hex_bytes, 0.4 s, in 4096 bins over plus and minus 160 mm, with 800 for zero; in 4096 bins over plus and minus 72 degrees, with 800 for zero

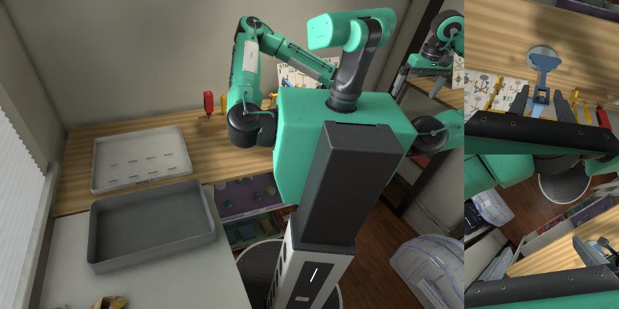R 610 422 805, 0 100 0, -100 0 9, 110. L 370 627 1037, -17 86 48, -94 1 -34, 45. Base. Camera 890, 1 66 75, 100 -2 0

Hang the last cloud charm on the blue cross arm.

8008008008008008000007F38067D680080080096D800800800
